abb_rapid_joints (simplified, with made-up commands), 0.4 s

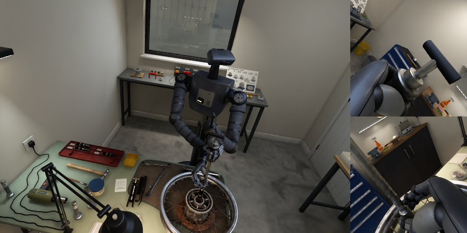R joints 56 -16 -89 55 -16 -57 163, 623 261 263, 52 74 -43, 82 -58 0, 16, tips 15 30 124, 24 61 126, 7 62 125, -10 43 56, -22 42 51. L joints 37 14 -22 111 -38 -79 129, 667 255 539, 99 -9 -7, -9 -100 0, 0, tips 16 -43 120, 19 -52 123, 5 -48 120, -12 -48 119, -26 -65 109. Torso joints 832. Base. Camera 1359 403 1157, -75 -38 -54, -51 85 11
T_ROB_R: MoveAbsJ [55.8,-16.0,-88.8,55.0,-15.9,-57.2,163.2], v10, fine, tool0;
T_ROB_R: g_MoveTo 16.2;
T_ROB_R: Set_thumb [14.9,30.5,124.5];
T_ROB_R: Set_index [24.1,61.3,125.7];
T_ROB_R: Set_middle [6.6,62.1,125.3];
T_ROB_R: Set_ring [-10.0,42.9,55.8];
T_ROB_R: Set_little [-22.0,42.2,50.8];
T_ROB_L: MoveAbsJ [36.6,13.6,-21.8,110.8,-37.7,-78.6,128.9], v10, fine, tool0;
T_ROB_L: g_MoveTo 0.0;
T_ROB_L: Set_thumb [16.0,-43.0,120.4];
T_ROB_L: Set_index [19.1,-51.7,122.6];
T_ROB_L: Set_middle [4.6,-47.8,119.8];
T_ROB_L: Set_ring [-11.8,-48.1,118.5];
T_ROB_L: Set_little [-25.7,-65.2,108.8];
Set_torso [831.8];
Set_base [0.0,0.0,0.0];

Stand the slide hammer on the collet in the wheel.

T_ROB_R: MoveAbsJ [55.7,-15.1,-88.8,56.0,-16.2,-57.4,163.3], v20, fine, tool0;
T_ROB_R: g_MoveTo 1.4;
T_ROB_R: Set_thumb [17.8,45.4,119.5];
T_ROB_R: Set_index [22.3,53.1,123.0];
T_ROB_R: Set_middle [6.2,56.3,123.1];
T_ROB_R: Set_ring [-10.1,43.2,55.7];
T_ROB_R: Set_little [-21.7,42.2,50.7];
T_ROB_L: MoveAbsJ [37.0,13.4,-21.9,111.3,-37.2,-79.9,127.1], v10, fine, tool0;
T_ROB_L: Set_thumb [22.4,-77.2,100.0];
T_ROB_L: Set_index [19.6,-30.2,111.3];
T_ROB_L: Set_middle [4.8,-46.6,119.8];
T_ROB_L: Set_ring [-11.5,-46.7,118.0];
T_ROB_L: Set_little [-24.5,-63.2,108.5];
Set_base [0.2,0.0,0.0];
